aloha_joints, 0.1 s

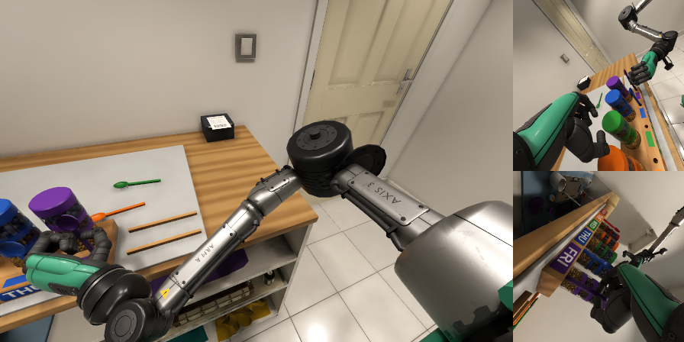R joints 94 9 -116 115 -24 -73 26, 456 161 119, 100 3 -1, -3 100 5, 0, tips 17 35 106, 19 55 108, 7 44 70, -10 41 63, -21 39 57. L joints 66 72 -34 78 122 -90 -61, 496 389 212, 8 -23 -97, -36 90 -24, 16, tips 17 -25 106, 17 -68 108, 6 -43 74, -10 -40 66, -22 -39 59. Torso joints 237. Base. Head -23 31. Camera 142 -35 440, 71 -33 -62, -38 -92 5
[1.150, 1.256, -0.597, 1.353, 2.127, -1.574, -1.057, 0.16, 0.017, -0.025, 0.106, 0.017, -0.068, 0.108, 0.006, -0.043, 0.074, -0.010, -0.040, 0.066, -0.022, -0.039, 0.059, 1.640, 0.160, -2.028, 2.010, -0.421, -1.280, 0.458, 0.00, 0.017, 0.035, 0.106, 0.019, 0.055, 0.108, 0.007, 0.044, 0.070, -0.010, 0.041, 0.063, -0.021, 0.039, 0.057, 0.237, 0.000, 0.000, 0.000, -0.399, 0.547]

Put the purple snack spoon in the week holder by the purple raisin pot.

[1.151, 1.255, -0.598, 1.352, 2.125, -1.575, -1.056, 0.16, 0.017, -0.025, 0.106, 0.017, -0.068, 0.108, 0.006, -0.043, 0.074, -0.010, -0.040, 0.066, -0.021, -0.039, 0.059, 1.606, 0.170, -2.017, 2.002, -0.447, -1.268, 0.442, 0.00, 0.017, 0.036, 0.105, 0.019, 0.054, 0.107, 0.006, 0.044, 0.071, -0.010, 0.041, 0.063, -0.021, 0.039, 0.057, 0.236, 0.000, 0.000, 0.000, -0.399, 0.547]
